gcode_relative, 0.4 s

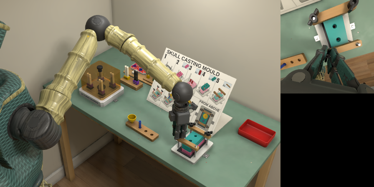R 464 -642 100, 1 0 -100, -74 -67 0, 13. Base. Camera -669 -1052 1230, 70 38 -60, 47 -88 0

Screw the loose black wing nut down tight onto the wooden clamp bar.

G91 G1 X-0.1 Y0.3 Z-0.3 A0.4 B0.2 C-0.4 S44.7
